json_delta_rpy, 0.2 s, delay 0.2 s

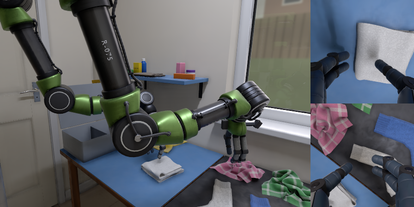R 526 -390 147, 9 0 -100, -70 -71 -7, 35, tips 0 -26 146, 12 26 147, -12 25 147. L 482 -66 61, 0 -2 -100, -17 -98 2, 46, tips 0 32 146, 12 -31 147, -12 -31 147. Base. Camera -126 -588 467, 74 64 -22, 65 -76 1

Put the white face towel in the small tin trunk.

{"right": {"grip": 0.28}, "left": {"position": {"x": 0.3, "y": 0.0, "z": -5.7}, "rotation": {"roll": -0.2, "pitch": 0.0, "yaw": 0.0}}}
